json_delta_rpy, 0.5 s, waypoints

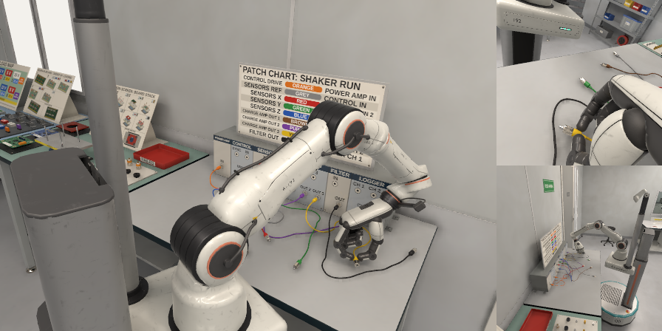R 555 15 18, -22 -18 -96, -76 65 4, 0, tips 25 53 153, 26 81 156, 9 63 90, -14 59 80, -31 59 72. Base. Camera -214 -496 705, 54 74 -41, 82 -58 3

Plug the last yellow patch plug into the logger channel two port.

{"arm": {"position": {"x": 2.2, "y": 24.4, "z": 46.5}, "rotation": {"roll": -1.5, "pitch": 0.6, "yaw": -20.4}, "thumb": {"thumb_x": 1.8, "thumb_y": 13.9, "thumb_z": -6.3}, "index": {"index_x": 2.8, "index_y": -14.0, "index_z": -7.4}, "middle": {"middle_x": 0.0, "middle_y": 1.1, "middle_z": -0.5}, "ring": {"ring_x": -0.2, "ring_y": 2.1, "ring_z": -1.2}, "little": {"little_x": 0.7, "little_y": -0.4, "little_z": 0.3}}, "base": {"forward": 0.1, "left": 0.0, "turn_left": 0.0}}
